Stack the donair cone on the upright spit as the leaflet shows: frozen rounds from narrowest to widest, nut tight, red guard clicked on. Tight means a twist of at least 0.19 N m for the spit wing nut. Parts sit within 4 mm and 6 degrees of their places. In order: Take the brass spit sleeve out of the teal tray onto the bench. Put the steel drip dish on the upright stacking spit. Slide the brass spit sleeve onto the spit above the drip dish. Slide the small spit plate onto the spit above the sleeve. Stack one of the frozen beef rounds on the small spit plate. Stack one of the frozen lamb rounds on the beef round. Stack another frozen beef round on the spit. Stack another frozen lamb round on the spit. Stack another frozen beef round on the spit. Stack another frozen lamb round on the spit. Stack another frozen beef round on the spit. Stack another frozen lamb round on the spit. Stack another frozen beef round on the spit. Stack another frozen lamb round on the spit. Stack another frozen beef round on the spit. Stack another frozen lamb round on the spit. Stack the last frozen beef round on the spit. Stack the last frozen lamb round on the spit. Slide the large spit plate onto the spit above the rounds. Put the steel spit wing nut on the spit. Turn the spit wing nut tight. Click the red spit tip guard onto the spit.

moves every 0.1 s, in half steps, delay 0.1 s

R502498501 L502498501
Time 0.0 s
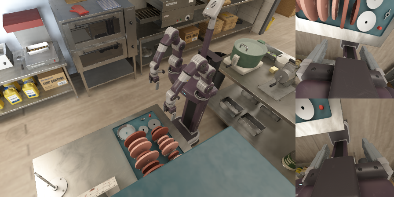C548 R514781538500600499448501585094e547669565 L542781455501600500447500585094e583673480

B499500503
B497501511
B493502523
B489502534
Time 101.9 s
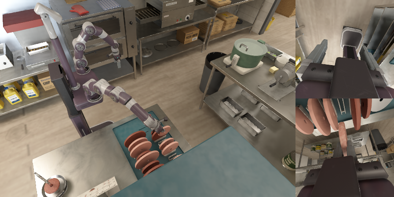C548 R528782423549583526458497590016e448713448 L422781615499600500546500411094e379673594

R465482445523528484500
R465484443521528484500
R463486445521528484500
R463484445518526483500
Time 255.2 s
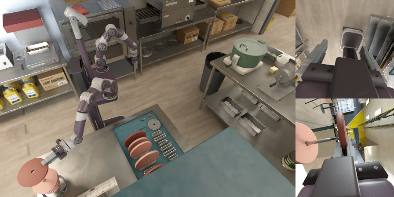C548 R343764350433500426500400500016e398727447 L465796630499600500534500406094e421687615

R503584503
R501592506
R503582503501500498500
R501564504505500495500
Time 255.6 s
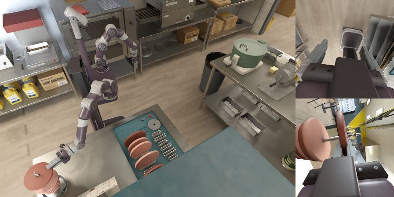C548 R343783350433500426500400500016e397741443 L465796630499600500534500406094e421687615

R501550506507500494500
R501532506
R501512506502500500500
R501500506500500500500
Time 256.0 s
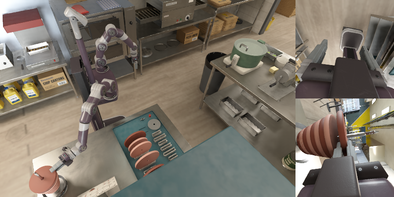C548 R343793350433506426496400496016e397745442 L465796630499600500534500406094e421687615

hold
hold
R501494506500502500510
R501494506500502500506
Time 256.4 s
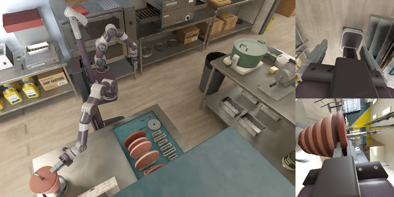C548 R343794350434506426495400495016e397744443 L465796630499600500534500406094e421687615

hold
hold
R511496512
R526496528
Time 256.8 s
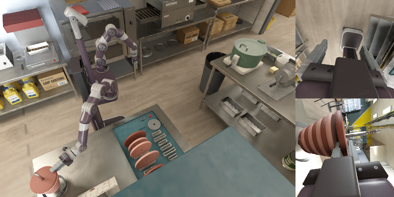C548 R343793350433507426495400495022e397744443 L465796630499600500534500406094e421687615

R543488547498500500508
R554470556
R565458553495500495500
R578452538484502487500
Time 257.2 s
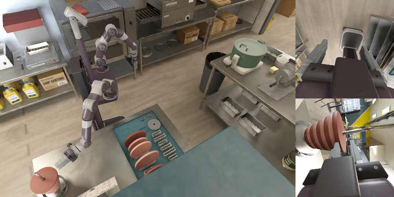C548 R351791359433506426495400496030e401736446 L465796630499600500534500406094e421687615

R590450522477504481500
R595450515474506478500
R597452514474506478500
R597454516475506475500
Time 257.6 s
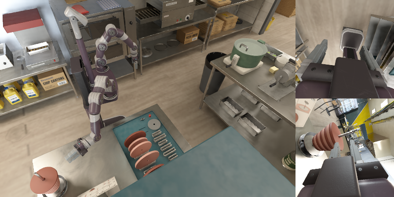C548 R370780365432504426483402511030e413725450 L465796630499600500534500406094e421687615

R598458520475504473500
R599462522474504472500
R599466524476506471500
R599472524478506471500
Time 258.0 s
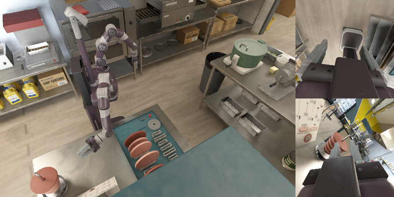C548 R395771370431504428462413532030e430717456 L465796630499600500534500406094e421687615

R600476526478504471500
R599480530479504468500
R598486535483506465500
R598490537485506465500
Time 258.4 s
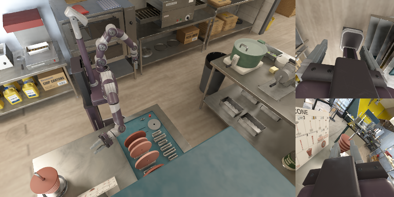C548 R417766376430509429445430546030e441712462 L465796630499600500534500406094e421687615

R596494537485506467500
R597500539487508466500
R596506543489510466500
R596510545491510465500
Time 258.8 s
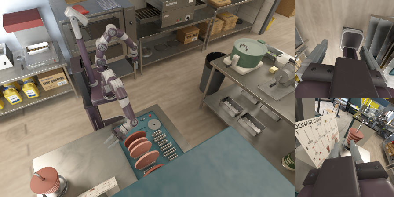C548 R436766383430518431433449554030e449711467 L465796630499600500534500406094e421687615

R588514545493510467500
R576516540496510470500
R573520541499512471500
R578524546500514469500
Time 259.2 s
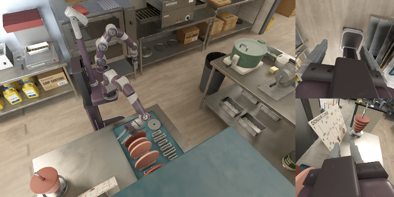C548 R455769392431532435428469562030e457712471 L465796630499600500534500406094e421687615

R581530551500514467500
R585536557502516467500
R586542561504520468500
R584546561506520467500
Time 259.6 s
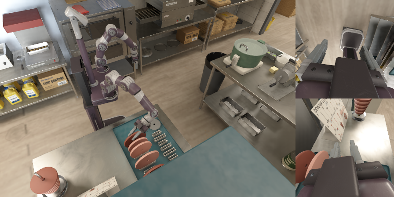C548 R476776405434550444431487571030e469717475 L465796630499600500534500406094e421687615

R579552560507520469500
R576554563509522471500
R574558564511522470500
R572562562511522470500
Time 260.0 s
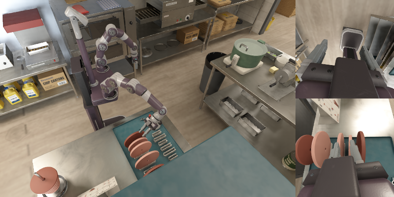C548 R494787418439567458441497581030e477725477 L465796630499600500534500406094e421687615

R546562544509518477500
R506558515505510488500
R485542498
R487518497
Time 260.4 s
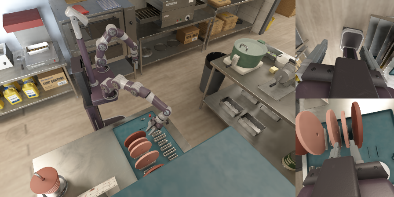C548 R502799425443576467450500586030e480731477 L465796630499600500534500406094e421687615

R496502501501500498500
hold
hold
hold
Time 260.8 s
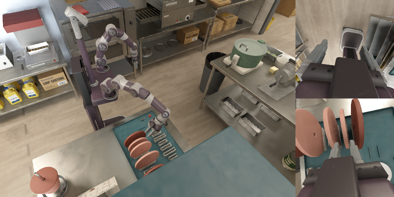C548 R501802425444577468450499587030e479731476 L465796630499600500534500406094e421687615

R496498501
R492498500
hold
hold
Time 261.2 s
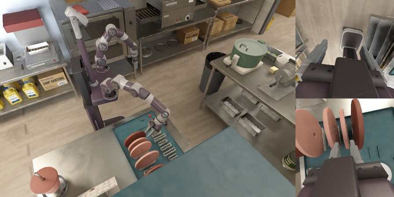C548 R500802424444577468450499587030e479731476 L465796630499600500534500406094e421687615

hold
R485518498498500499500
R473536492
R468542488e489518490 Le500498500
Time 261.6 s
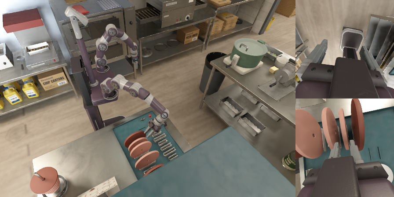C548 R497806423444577468450501587030e478731475 L465796630499600500534500406094e421687615

R468538488e491518490
R470534487e491512490
R474528488e493510489
R486514495e497508495
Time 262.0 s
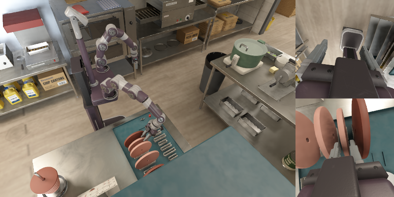C548 R491814420444577468450501587030e476735473 L465796630499600500534500406094e421687615

R494502500e500502500
Re502500500
hold
R499498502
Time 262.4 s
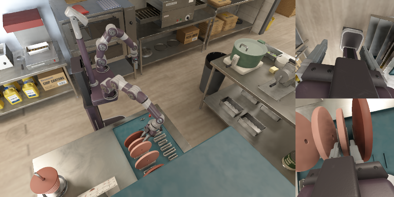C548 R491815420444577468450501587030e476735473 L465796630499600500534500406094e421687615

R499498502500500500470
hold
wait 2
R498492500
R498460500
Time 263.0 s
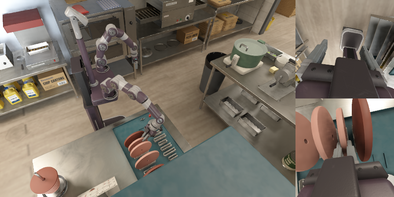C548 R491815420444576468450500587016e476735473 L465796630499600500534500406094e421687615

R498422500
R497394503
R496384501
R498382500
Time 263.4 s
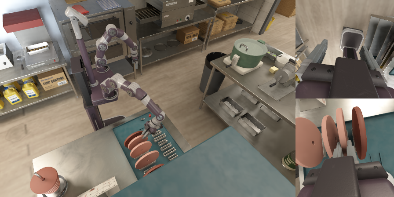C548 R491798420445577468450500587016e472722475 L465796630499600500534500406094e421687615

R500384498
R498384499
R493386496496502501500
R477404481485508500500
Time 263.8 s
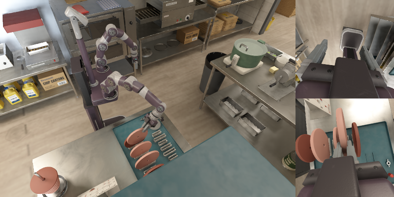C548 R491774420445577468450500587016e469712477 L465796630499600500534500406094e421687615

R456428464475512500500
R442456453469514500500
R437478448467516498500
R435488447467518498500
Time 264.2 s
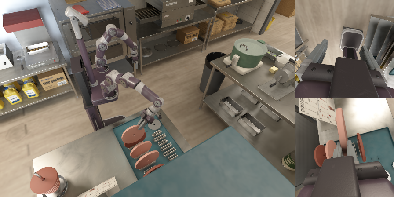C548 R483762413443572461457514589016e464707477 L465796630499600500534500406094e421687615

R433488447465518499500
R429488448465516499500e472504489 Le500498500
R427486449465516499500
R423486448464516497500
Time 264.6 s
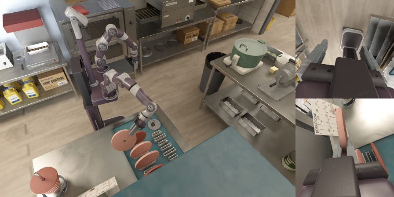C548 R467760399438561451471541587016e456707474 L465796630499600500534500406094e421687615

R420486446464516497500
R416486447465516499500
R412488448465514499500
R408488449465514499500
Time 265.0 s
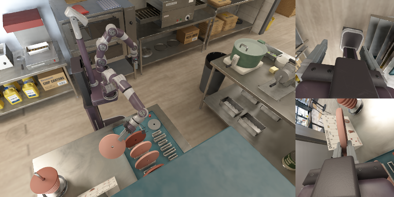C548 R452758388433550445481560578016e451707471 L465796630499600500534500406094e421687615

R407486450465514499500
R412486455467512498500
R417488459471510499500
R416488462471510501500
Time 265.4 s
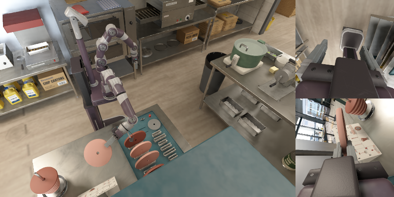C548 R432756377428537441490578561016e444709466 L465796630499600500534500406094e421687615

R411488461471510501500
R405488460471510499500
R399488462471508499500
R395488463471508501500
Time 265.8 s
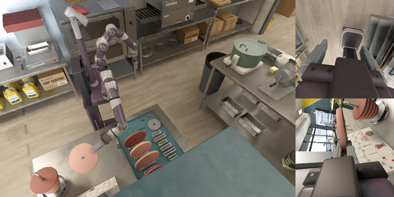C548 R410754366423524440495591542016e434714460 L465796630499600500534500406094e421687615

R394488465471506501500e457534476 Le500498500
R395488467473506501500
R394488472475506500500
R392488474477504500500
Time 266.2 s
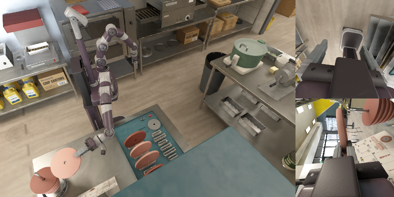C548 R387752358420513441498597524016e424720454 L465796630499600500534500406094e421687615

R392490474479502499500
R391490478479502499500
R392490480482502501500
R395492484484502500500
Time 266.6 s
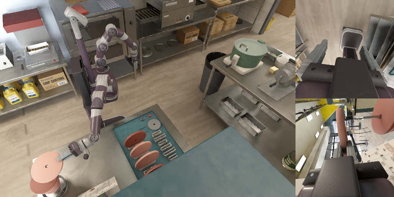C548 R363751351419505441500600509016e413726449 L465796630499600500534500406094e421687615

R401498486483500498500
R436522492
R473542501494500501500
R495530503
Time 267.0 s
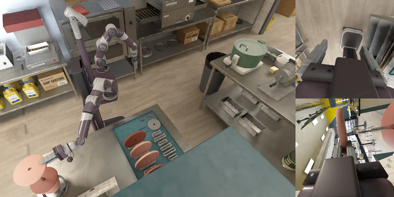C548 R346754348419502441501600501016e405734446 L465796630499600500534500406094e421687615

hold
hold
hold
hold
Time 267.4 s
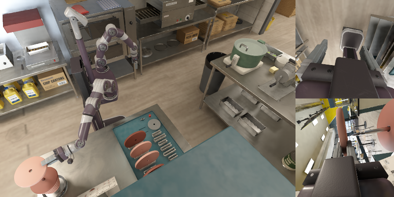C548 R346757348419501441501600500016e405735446 L465796630499600500534500406094e421687615

hold
R503496503
R505494505497500503500
hold
hold
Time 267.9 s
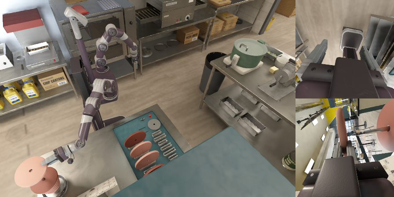C548 R346757348419500441501600500016e405735446 L465796630499600500534500406094e421687615

hold
hold
R500512502
R503530503499500504500
R503540503
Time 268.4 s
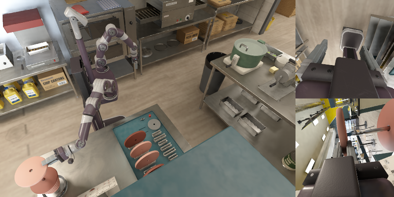C548 R346760348419500441501600500016e405738446 L465796630499600500534500406094e421687615

R503544503
R501564504
R501580504500500500500
R501578504501500498500
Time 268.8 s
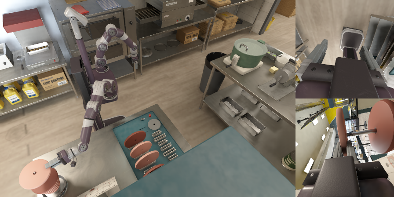C548 R346773348419500441500600500016e405748444 L465796630499600500534500406094e421687615

R503566503501500498500
R501554504503500495500
R501542504505500495500
R501520506501500498500
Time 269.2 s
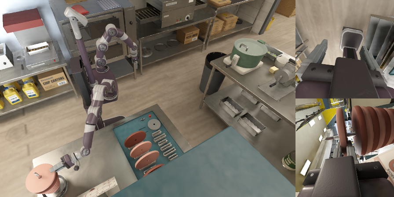C548 R346787348419504442503600502016e405754442 L465796630499600500534500406094e421687615

hold
R501494504
hold
hold
hold
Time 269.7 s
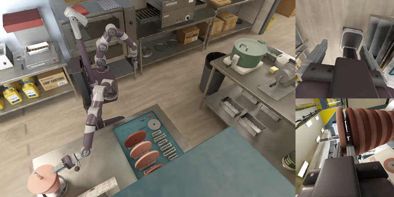C548 R346790348419507442505600504016e405755442 L465796630499600500534500406094e421687615

hold
R501492504
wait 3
R501496504500500500510
R501496504500500500506
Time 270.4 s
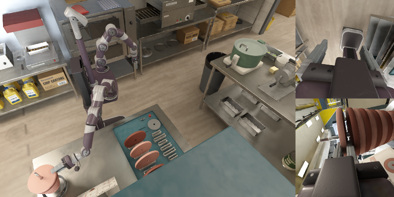C548 R346790348419507441505600504016e405755442 L465796630499600500534500406094e421687615

hold
hold
R511496510e505500505
R528496522e516488514 Le502500500
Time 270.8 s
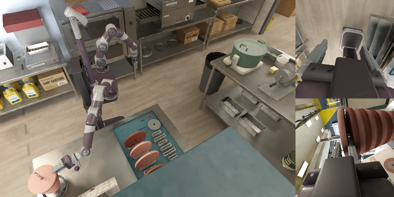C548 R346790348419507442506600504022e405754443 L465796630499600500534500406094e421687615

R541490533
R551482538
R549476539
R541476533
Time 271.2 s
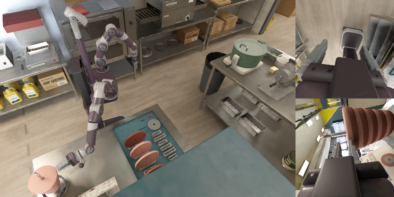C548 R356787355419506441505600504022e411746448 L465796630499600500534500406094e421687615

R526480522
hold
R503498503
R500500502
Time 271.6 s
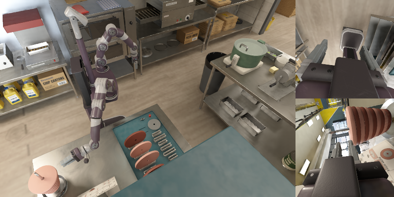C548 R360784358419507441505600504022e413743449 L465796630499600500534500406094e421687615

hold
hold
hold
R499500502
hold
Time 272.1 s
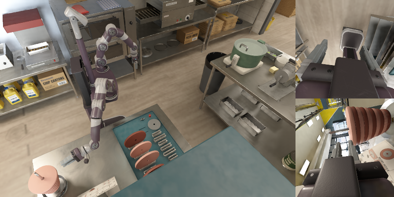C548 R360785358419507442505600504022e413743449 L465796630499600500534500406094e421687615

hold
hold
B501501499
B506503497
B512506494
